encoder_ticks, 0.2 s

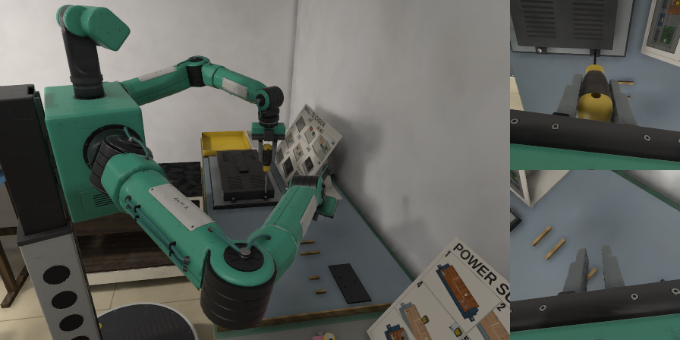R joints 63 79 -71 119 -109 40 14, 587 -348 138, 62 36 -70, 50 -87 0, 18. L joints 103 9 -98 87 -77 85 139, 569 -66 203, 1 0 -100, 89 -46 1, 32. Torso joints 646. Base. Camera -5 -965 684, 45 77 -45, 87 -49 3
2761,2948,1238,3401,812,2508,2213,18,3220,2145,931,3036,1167,3010,3632,32,646,0,0,2048

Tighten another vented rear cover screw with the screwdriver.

2761,2948,1238,3402,811,2508,2213,18,3219,2147,933,3037,1166,3007,3633,0,646,0,0,2048
